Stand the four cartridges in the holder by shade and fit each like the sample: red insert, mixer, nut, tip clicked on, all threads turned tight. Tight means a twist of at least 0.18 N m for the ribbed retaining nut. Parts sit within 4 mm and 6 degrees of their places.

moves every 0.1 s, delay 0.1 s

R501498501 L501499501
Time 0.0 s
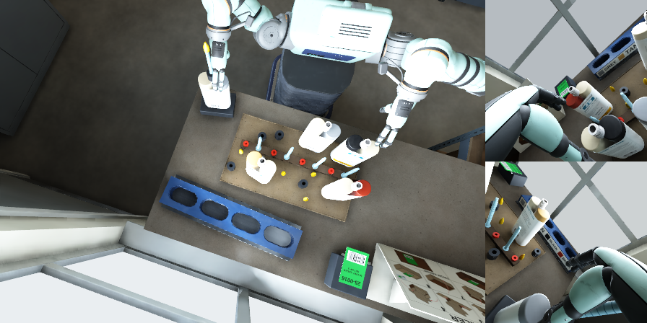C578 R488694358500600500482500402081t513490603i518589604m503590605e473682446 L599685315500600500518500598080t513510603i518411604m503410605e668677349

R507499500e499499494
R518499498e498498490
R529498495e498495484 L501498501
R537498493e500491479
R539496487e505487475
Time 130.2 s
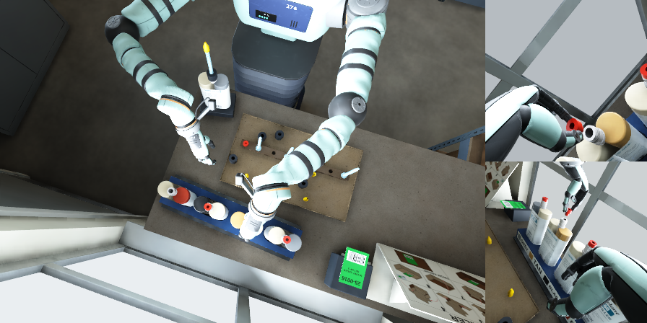C578 R486708303533594506520500402020t513517604i513562605m505536562e420678379 L508697247500600500537500593008t514475605i513448606m506462552e570666320

R532539525501472499500
R527544521500473500500
R522547518500475500500
R518548515500479499500
R515546512500483500500
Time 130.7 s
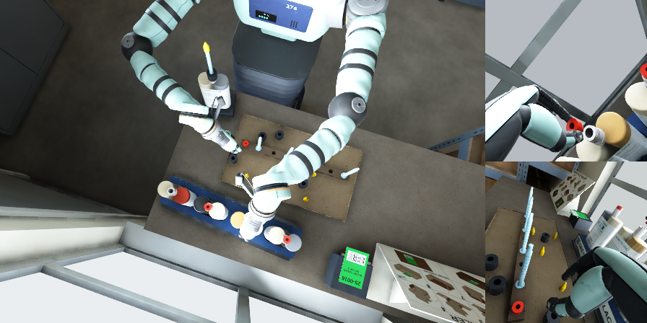C578 R500731315526594522565500424019t513517604i513562605m505536562e426696378 L508697247500600500537500593008t514475605i513448606m506462552e570666320

R511536510500488500500
R507525508500493500500t500501500
R503512504
R501503502
hold
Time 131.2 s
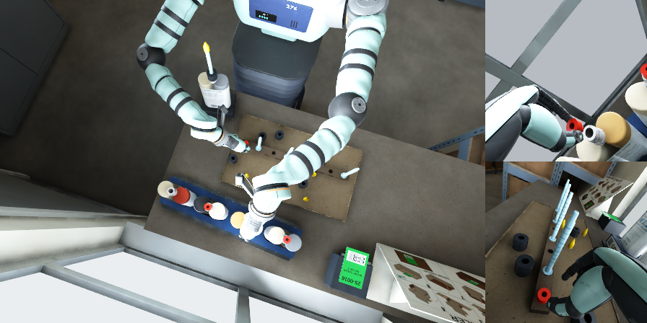C578 R504747319523594526576500435019t513518604i513562605m505536562e430704378 L508697247500600500537500593008t514475605i513448606m506462552e570666320

hold
hold
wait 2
R500497500
hold
hold
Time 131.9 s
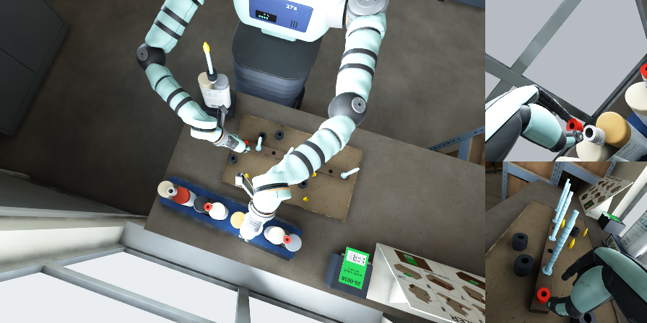C578 R504746318523594526576500435018t513518604i513562605m505536562e430703378 L508697247500600500537500593008t514475605i513448606m506462552e570666320

R501500502 Lt499490497i502511496
R502507504
R504513506500499500500
R504515507
R504515506
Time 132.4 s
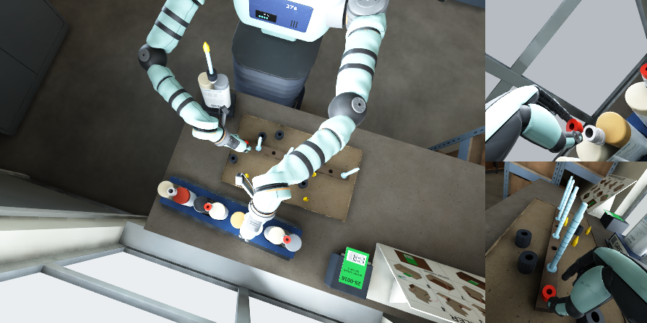C578 R505751320522594526576500435018t513518604i513562605m505536562e431706380 L508697247500600500537500593008t512476604i513449605m506462552e570666320

R504512505
R503508504
hold
R501501502
hold
hold
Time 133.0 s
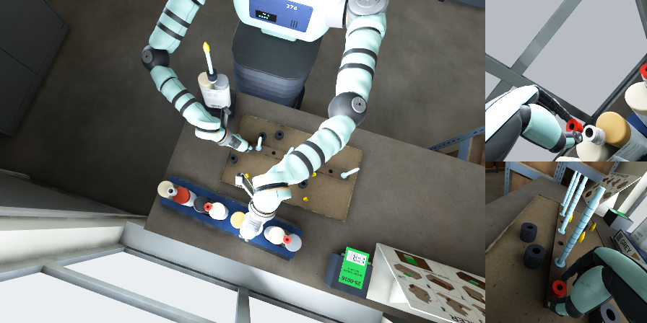C578 R506755321523594526576499435018t513518604i512561605m505536562e432709381 L508697247500600500537500593008t512476604i513449605m506462552e570666320

R500500501t500502500i500498500
R500499501t500504500i500496500
Lt501489497i501510497
Rt500504500i500496500
Rt500499500i500495500
Ri500495500
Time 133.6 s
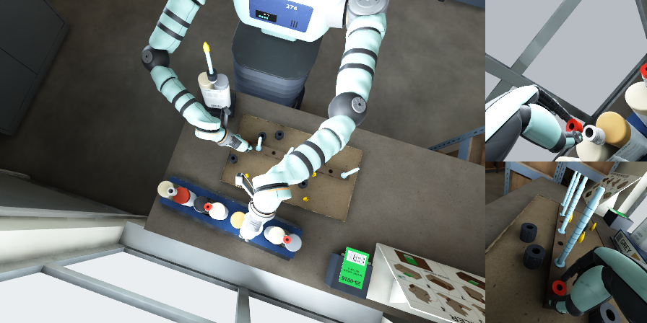C578 R506755321522594526576500435014t513521604i513559606m505536562e432709381 L508697247500600500537500593008t512476604i513448605m506462552e570666320

Ri500494500
Ri501494500
Ri501493499
R500500502i501493499
Ri500495500
Rt500504500i500495499
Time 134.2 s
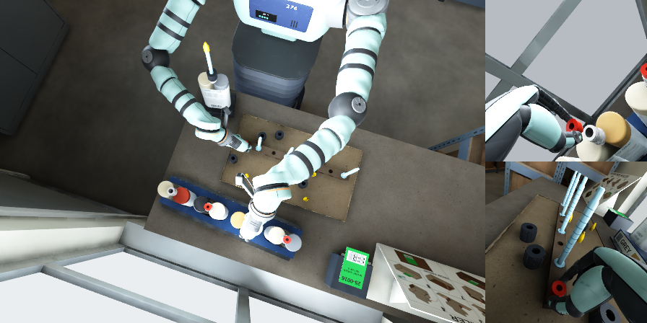C578 R506755321523594526576500435012t513519604i513553606m505536562e432709381 L508697247500600500537500593008t513476604i513448605m506462552e570666320

Rt500508499i501492497m500500498
Rt501511498i502489496m500500497
hold
R500499502t500509497i501488496m500500497
R500498502t500509498i501488496
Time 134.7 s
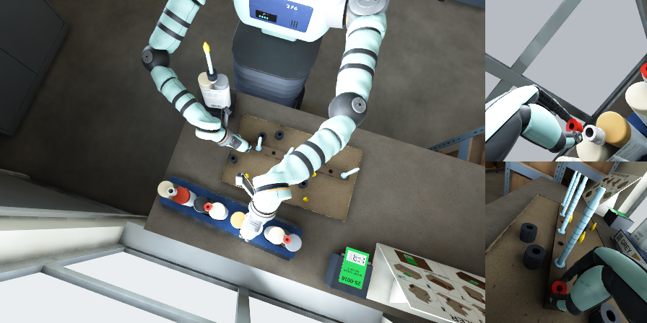C578 R506755321522594526576500435008t513523604i514551605m505536559e432709380 L508697247500600500537500593008t513476604i513448605m506462552e570666320

Rm500500497 Lt502489497
hold
hold
R499492502m500500498
R499485501
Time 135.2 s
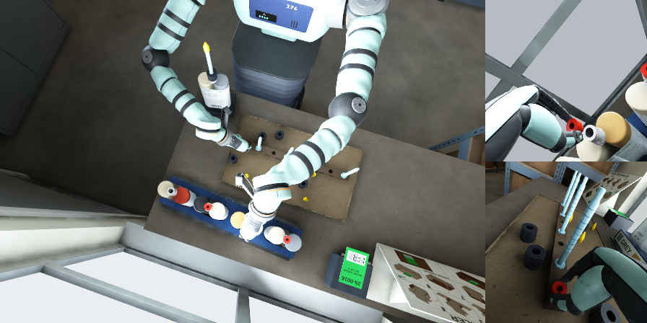C578 R506755321522594526576500435008t512524604i513551605m505537556e432708380 L508697247500600500537500593008t514476604i513448605m506462552e570666320

R498482499500502500500
R495480497500504500500t501508498i501490497m500501498
R488474491500507500500t501505499i501494499
R481469484500511500500t501504499i501495499m500501500
R474465479500516500500m500500502
